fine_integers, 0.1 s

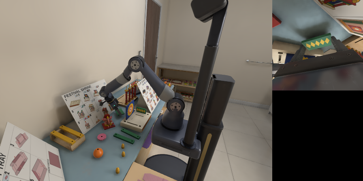R 505 12 44, -30 -36 -88, 76 -65 0, 87. Base. Camera -4 801 632, 37 -84 -39, -91 -42 3
50543,1227,4364,26005,12021,-6464,8683,0,0,0

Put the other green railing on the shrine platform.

50495,1253,4889,26196,11604,-6104,7702,-11,-5,1
